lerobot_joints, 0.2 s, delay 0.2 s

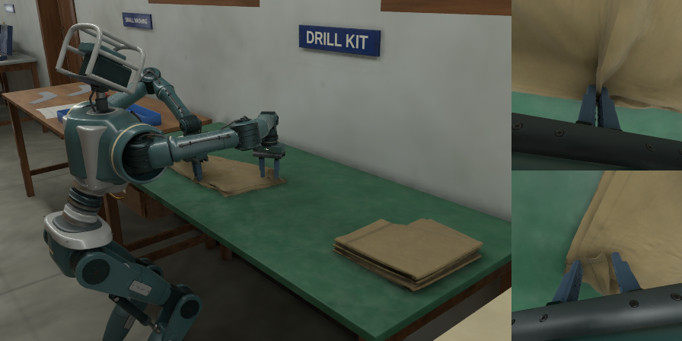R joints 99 30 -104 74 -80 83 12, 556 -182 831, -1 0 -100, -52 86 0, 43. L joints 114 12 -114 113 101 -65 94, 359 3 820, 8 0 -100, -1 -100 0, 5. Torso joints 262. Base. Camera -539 -1602 1519, 55 76 -35, 80 -60 -4
{"right_j1.pos": 98.5, "right_j2.pos": 30.3, "right_j3.pos": -104.0, "right_j4.pos": 74.5, "right_j5.pos": -80.1, "right_j6.pos": 83.2, "right_j7.pos": 11.5, "right_grip.pos": 39, "left_j1.pos": 113.7, "left_j2.pos": 12.0, "left_j3.pos": -114.5, "left_j4.pos": 113.0, "left_j5.pos": 100.5, "left_j6.pos": -64.8, "left_j7.pos": 94.2, "left_grip.pos": 5, "t1.pos": 261.8, "forward.pos": 0.0, "left.pos": 0.0, "turn_left.pos": 0.0}

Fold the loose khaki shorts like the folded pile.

{"right_j1.pos": 97.6, "right_j2.pos": 30.3, "right_j3.pos": -104.2, "right_j4.pos": 74.6, "right_j5.pos": -80.7, "right_j6.pos": 82.2, "right_j7.pos": 11.5, "right_grip.pos": 30, "left_j1.pos": 113.6, "left_j2.pos": 11.9, "left_j3.pos": -114.5, "left_j4.pos": 112.9, "left_j5.pos": 100.5, "left_j6.pos": -64.8, "left_j7.pos": 94.2, "left_grip.pos": 0, "t1.pos": 261.8, "forward.pos": 0.0, "left.pos": -0.2, "turn_left.pos": 0.0}
